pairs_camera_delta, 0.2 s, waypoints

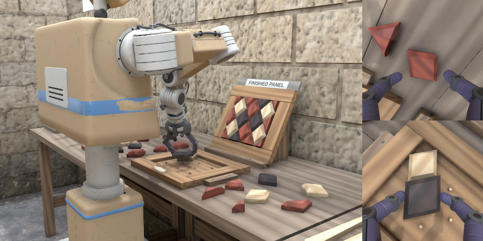R 5 114 1378, 13 81 57, 96 4 -29, 52, tips 0 -35 146, 0 34 146. L -11 68 1645, 1 99 17, 35 -16 92, 66, tips 0 42 146, 0 -41 146. Base. Camera 487, -1 -98 -17

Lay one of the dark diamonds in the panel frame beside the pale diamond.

R: position x=-1 y=+11 z=+2 grip=-15 thumb thumb_x=+0 thumb_y=+10 thumb_z=-2 index index_x=+0 index_y=-14 index_z=-3 | L: position x=-1 y=+11 z=+3 grip=+1 thumb thumb_x=+0 thumb_y=+0 thumb_z=+0 index index_x=+0 index_y=-1 index_z=+0 | base forward=+0 left=+0 turn_left=+0.0
